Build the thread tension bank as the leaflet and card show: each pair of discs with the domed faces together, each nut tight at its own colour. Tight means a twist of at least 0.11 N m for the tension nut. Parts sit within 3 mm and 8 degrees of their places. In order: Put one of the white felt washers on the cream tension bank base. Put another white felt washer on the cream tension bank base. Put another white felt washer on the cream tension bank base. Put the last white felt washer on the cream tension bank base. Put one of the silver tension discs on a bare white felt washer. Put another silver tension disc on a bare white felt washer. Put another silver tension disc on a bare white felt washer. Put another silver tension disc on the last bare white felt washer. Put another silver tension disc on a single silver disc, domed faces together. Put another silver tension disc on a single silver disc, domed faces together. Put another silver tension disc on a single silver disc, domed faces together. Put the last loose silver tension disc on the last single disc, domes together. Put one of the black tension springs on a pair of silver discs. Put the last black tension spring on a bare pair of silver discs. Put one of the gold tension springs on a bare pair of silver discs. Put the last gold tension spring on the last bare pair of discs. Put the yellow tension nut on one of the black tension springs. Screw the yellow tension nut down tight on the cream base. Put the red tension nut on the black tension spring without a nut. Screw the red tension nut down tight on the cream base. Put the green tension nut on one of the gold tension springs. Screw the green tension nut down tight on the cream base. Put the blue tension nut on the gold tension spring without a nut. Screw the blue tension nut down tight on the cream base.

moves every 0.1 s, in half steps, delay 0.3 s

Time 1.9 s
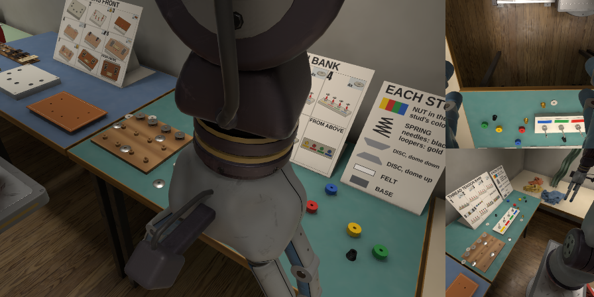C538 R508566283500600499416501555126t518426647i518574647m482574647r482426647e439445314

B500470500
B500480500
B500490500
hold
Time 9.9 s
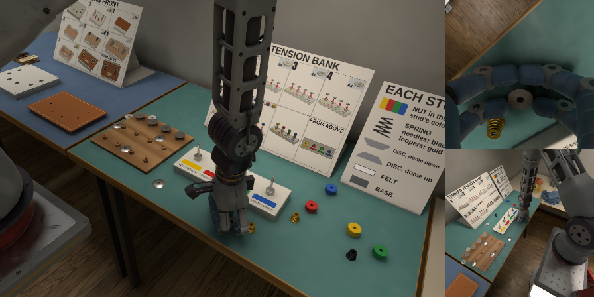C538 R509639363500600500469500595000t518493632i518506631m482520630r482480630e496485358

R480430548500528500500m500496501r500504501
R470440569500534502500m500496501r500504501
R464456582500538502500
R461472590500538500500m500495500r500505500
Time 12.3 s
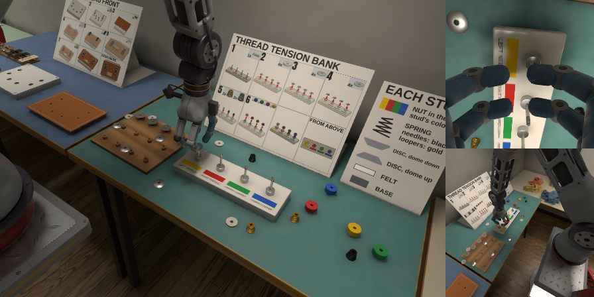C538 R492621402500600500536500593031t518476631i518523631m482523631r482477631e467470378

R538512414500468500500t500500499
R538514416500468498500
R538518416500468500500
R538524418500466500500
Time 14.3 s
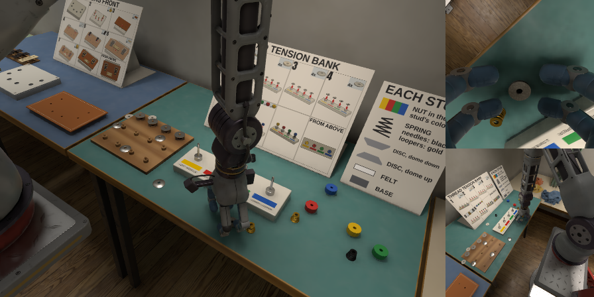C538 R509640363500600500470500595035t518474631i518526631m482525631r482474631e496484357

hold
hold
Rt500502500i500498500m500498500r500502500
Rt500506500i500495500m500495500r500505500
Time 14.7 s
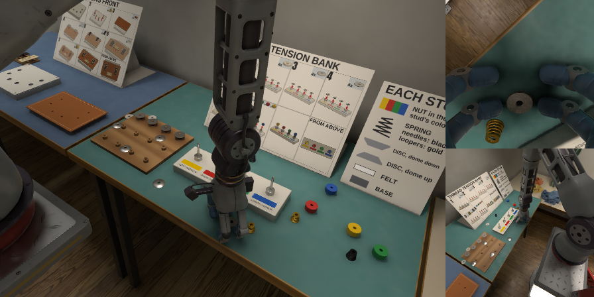C538 R509644363500600500470500595035t518474631i518526631m482525631r482474631e498487358

Rt500505500
Ri500495500m500495500r500505500
Rt500502500i500495500m500495500r500505500
Rt500502500i500495500m500495500r500505500
Rt500503500i500495500m500499500r500501500
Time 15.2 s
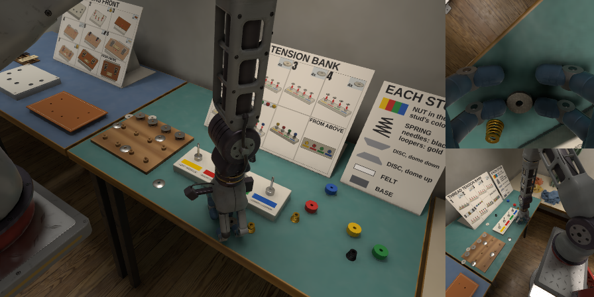C538 R509644363500600500470500595025t518479631i518521631m482521631r482479631e498487358

Rt500503500i500495500m500501500r500500499
Rt500504500i500495500m500500499r500500499
Rt500504500i500495500
Rt500504500i500495500
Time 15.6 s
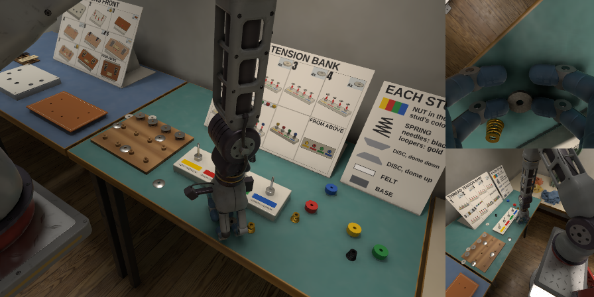C538 R509644363500600500470500595017t518482631i518515631m482519631r482481631e498487358

Rt500503500i500495500
Rt500503500i500495500
Rt500503500i500495500
Rt500503500
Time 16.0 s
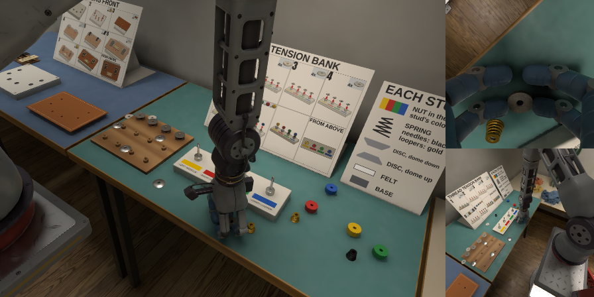C538 R509644363500600500470500595005t518487631i518508631m482519630r482481630e498487358

Rt500503500
Rt500503500
Rt500504500
hold
Rt500504499
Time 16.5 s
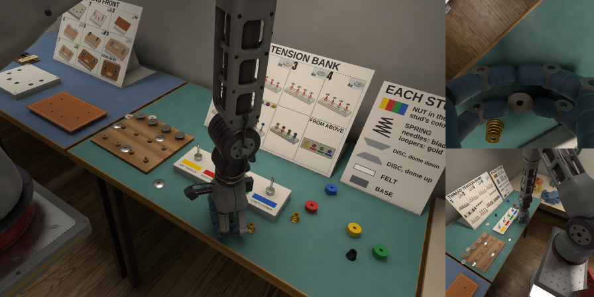C538 R509644363500600500470500595000t518491631i518505631m482519630r482481630e498487358

Rt500500498i500496498m500497499r500503499
Rt500502497i500493496m500494498r500505498
Rm500495498r500505498
Rm500495498r500505498
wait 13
R500498500
R500494500
R500490500
R500488500
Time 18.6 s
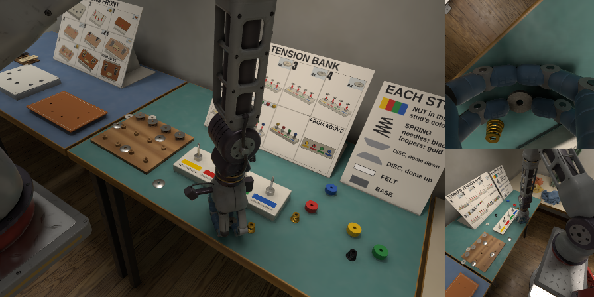C538 R509644363500600500470500595000t518492630i518504630m482518630r482481630e498487358

R500484500
R500482500
hold
hold
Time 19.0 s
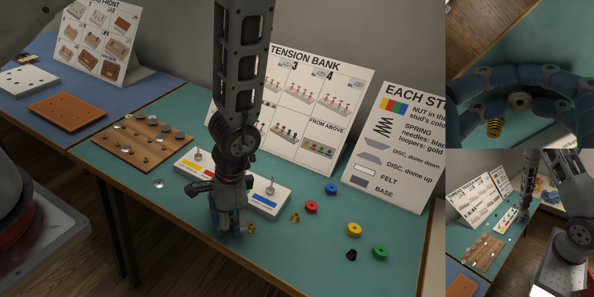C538 R509641363500600500470500595000t518492630i518504630m482518630r482481630e496485358

R500500500
hold
hold
hold
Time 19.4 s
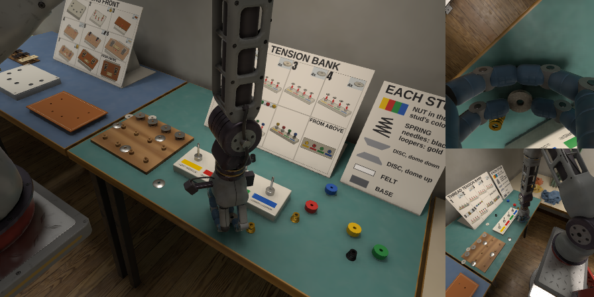C538 R509639363500600500470500595000t518492630i518504630m482518630r482481630e496483357

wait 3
R500494500
R500484500
R500468502
R497456506500502500500
R492442519498510502500
R484436534498520502500
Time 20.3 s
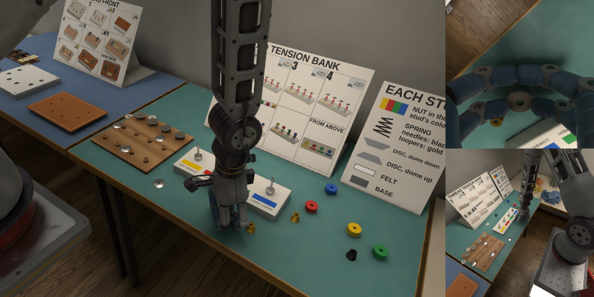C538 R509636363500600500470500595000t518492630i518504630m482518630r482481630e494480356

R475442558500528500500
R469454575500534500500
R464470588500538500500
R463484592500538500500
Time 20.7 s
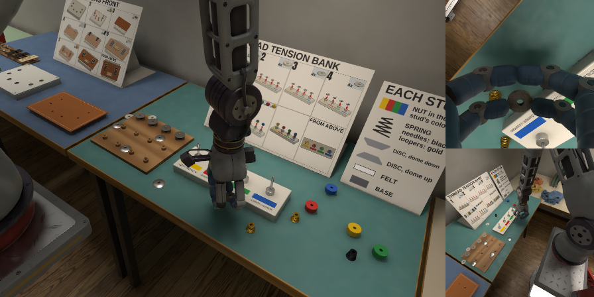C538 R506624370500600500483500598000t518492630i518504630m482518630r482481630e483470358

R463494594500538500500
R461498592500538502500
R463500592502538500500
R466500589502538500500
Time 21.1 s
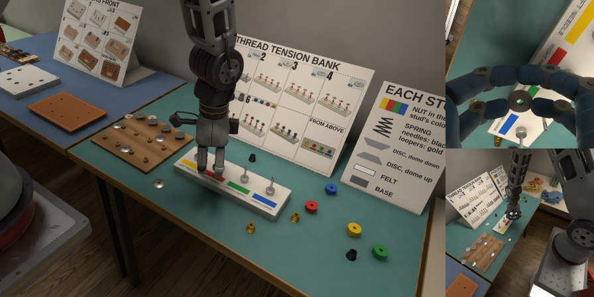C538 R497619391500600499513501599000t518492630i518504630m482518630r482481630e473467369

R469500577500538500500
R476500564500538500500
R485500547502532500500
R490500531502526500500
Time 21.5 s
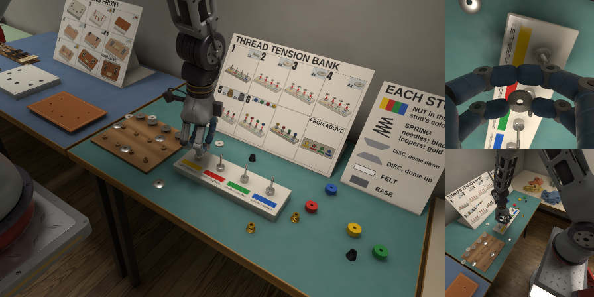C538 R489619409500600499540501592000t518492630i518504630m482518630r482481630e465470379

hold
R498500504
R500500500
R500500500500500500500
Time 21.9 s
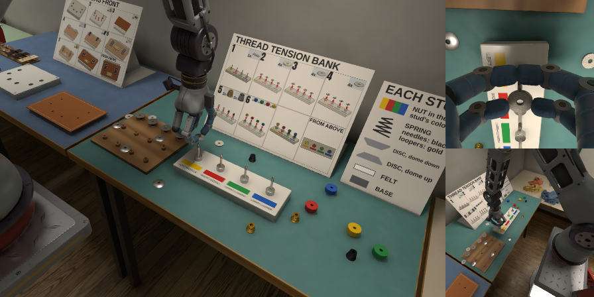C538 R488619414500600500554500584000t518492630i518504630m482518630r482481630e463471383

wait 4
R500508500
R500516500
R500518500
R500514500
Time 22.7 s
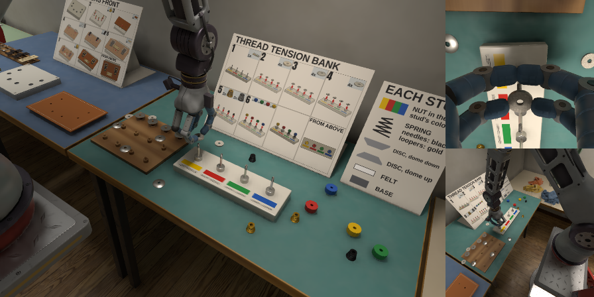C538 R488619414500600500554500584000t518492630i518504630m482518630r482481630e463471383

R500512500
R500514500
R500516500
R500520500
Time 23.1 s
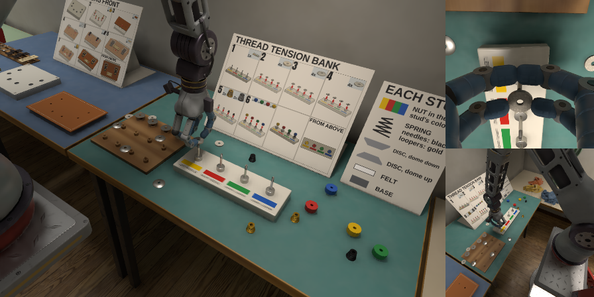C538 R488623414500600500554500584000t518492630i518504630m482518630r482481630e464473385

R500524500
R500528500
R500528500
R500528500
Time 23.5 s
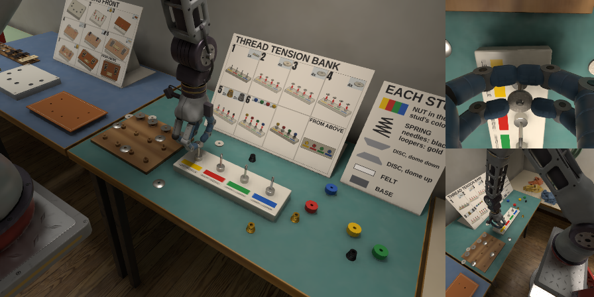C538 R488626414500600500554500584000t518492630i518504630m482518630r482481630e466477387

R500522500
R500514500i500495497
Rt500498499i500501499m500498499r500502499
Rt500489501i500513500m500503500r500497500
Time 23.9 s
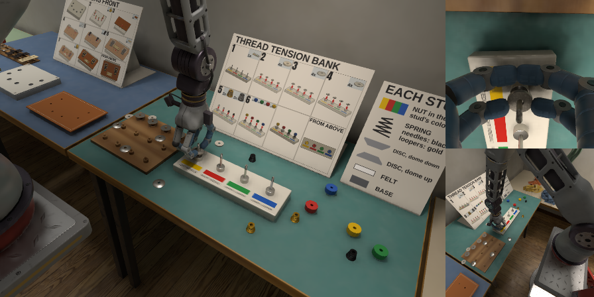C538 R488632414500600500554500584000t518492630i518504630m482518630r482481630e468481389

Rt500484501i500520500m500507500r500494500
Rt500485502i500519501m500507501r500493501
Rt500492501
Rt500497500
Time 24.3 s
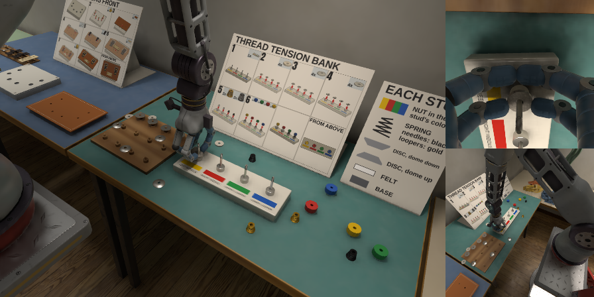C538 R488633414500600500554500584009t518486631i518510630m482519630r482480630e468482390

Rt500500499m500501500
hold
hold
hold
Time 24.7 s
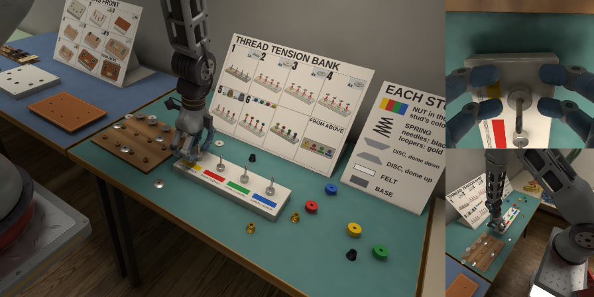C538 R488633414500600500554500584035t518475631i518526631m482526631r482474631e468481390

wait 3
R500488500
R500474500
R500456500
R504444502500502500500
R516440516500510500500
R535448532500518502500
